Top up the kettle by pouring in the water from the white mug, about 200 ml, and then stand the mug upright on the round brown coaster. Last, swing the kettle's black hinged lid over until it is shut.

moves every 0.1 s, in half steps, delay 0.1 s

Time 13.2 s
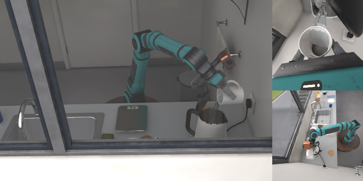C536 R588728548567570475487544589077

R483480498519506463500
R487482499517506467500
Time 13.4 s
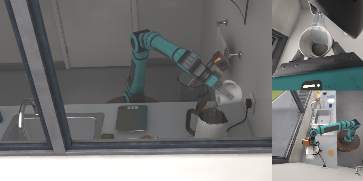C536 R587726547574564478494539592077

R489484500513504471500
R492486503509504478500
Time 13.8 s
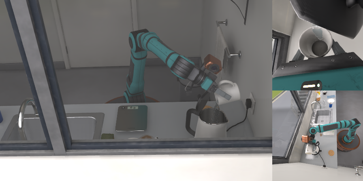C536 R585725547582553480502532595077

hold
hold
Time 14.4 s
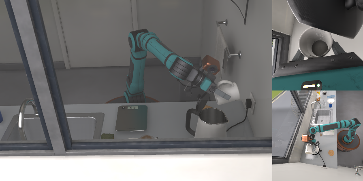C536 R585725546584552481503531595077

hold
hold
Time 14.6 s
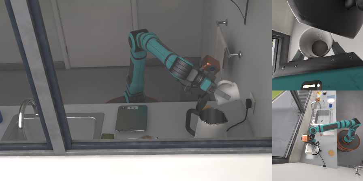C536 R585725546584552481503531595077

hold
hold
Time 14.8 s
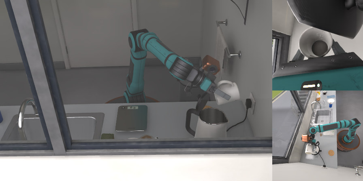C536 R585725546584552481503531595077

hold
hold
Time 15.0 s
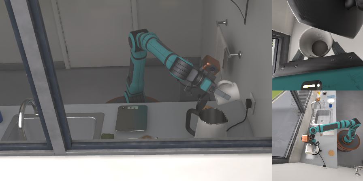C536 R585725546584552481503531595077

hold
hold
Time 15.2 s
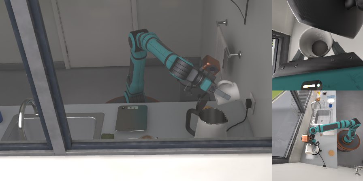C536 R585725546584552481503531595077

hold
hold
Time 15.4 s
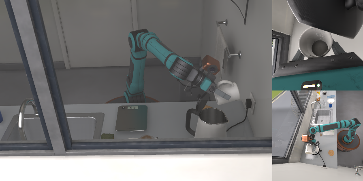C536 R585725546584552481503531595077

hold
hold
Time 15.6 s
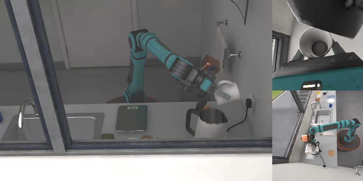C536 R585725546584552481503531595077

hold
hold
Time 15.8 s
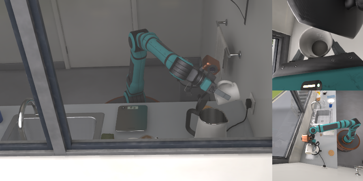C536 R585725546584552481503531595077

hold
hold
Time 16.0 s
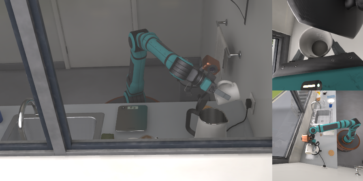C536 R585725546584552481503531595077

hold
hold
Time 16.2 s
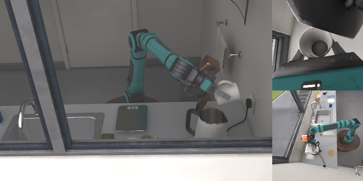C536 R585725546584552481503531595077

hold
hold
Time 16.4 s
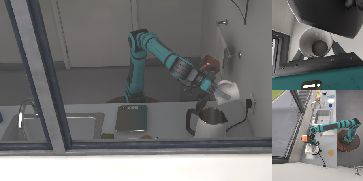C536 R585725546584552481503531595077

hold
hold
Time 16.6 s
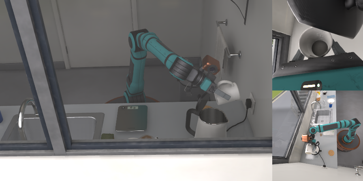C536 R585725546584552481503531595077

hold
R502494504499500504500
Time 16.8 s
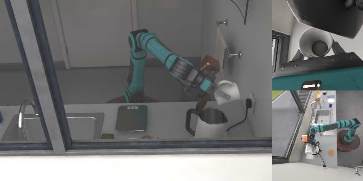C536 R585725546584552481503531595077

R504494507499500513500
R513490512498500526500
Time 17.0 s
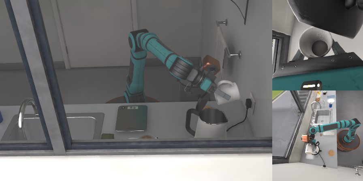C536 R585725546583553481502531595077

R519486521498500537500
R525480535496500551500
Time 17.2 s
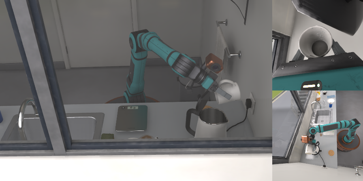C536 R586724547579559481500531595077

R526478549496500562500
R523480560495500572500
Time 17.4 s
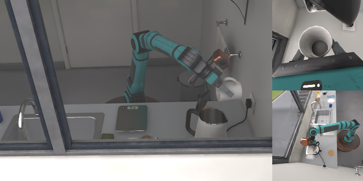C536 R588723550569569480495532595077

R518484569495500575500
R510494575491500577500
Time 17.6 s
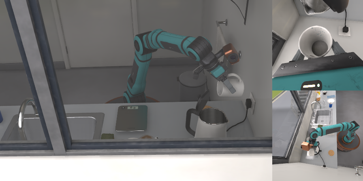C536 R590722554554582479488532594077

R500504579488498577500
R490516581484494576500
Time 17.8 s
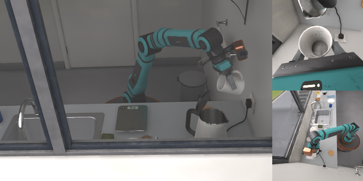C536 R591722560535591477481531593077

R480526580480488574500
R472540577477482572500
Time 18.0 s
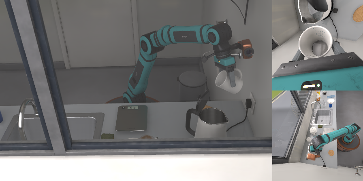C536 R590724566515595473473530592077

R466550575474476569500
R460560572474472566500
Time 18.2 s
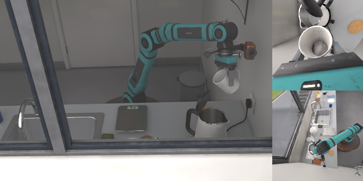C536 R587727572498594467463530588077

R457568569475466562500
R454576567476460557500
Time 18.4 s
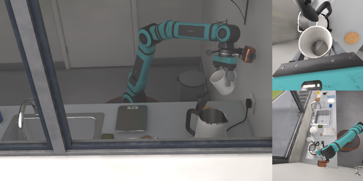C536 R584732578484590459451529582077

R453584565479456554500
R453590565482452552500
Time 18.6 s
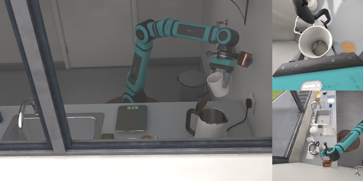C536 R581739583475583450437525574077

R453594565486450547500
R456598565489446541500
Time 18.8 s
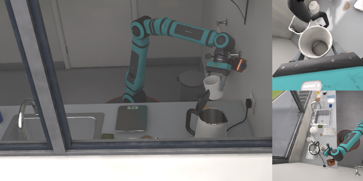C536 R577746588470576442425519563077

R460602566491444536500
R468608572492442529500
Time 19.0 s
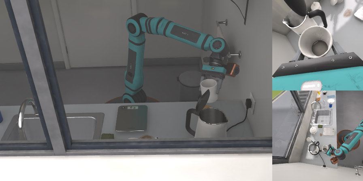C536 R573755593471570435414511550077

R479610579496440521500
R497612588499440513500
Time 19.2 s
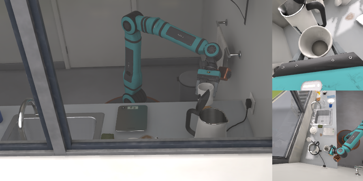C536 R571764598476566429406504535077

R516608594500444506500
R536598591501458501500
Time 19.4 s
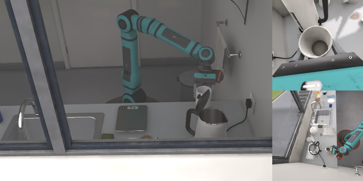C536 R570773605486565425402501519077

R547586579500474500500
R542574555
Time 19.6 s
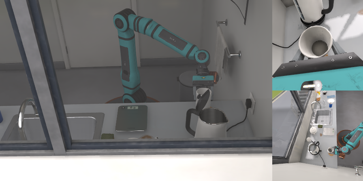C536 R573781613495565424400500506077

R528562534
R513546518501498499500
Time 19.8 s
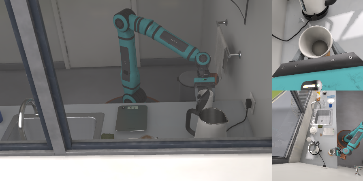C536 R577788617497564424400500504077

R503532508
R500516503
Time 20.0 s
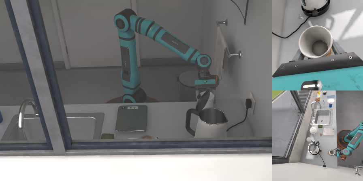C536 R578792618498565424400500503077

hold
hold
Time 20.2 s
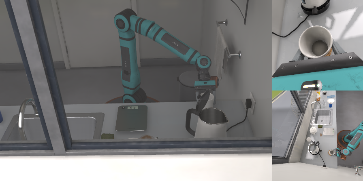C536 R578793618498565424400500503077

R499496501
hold
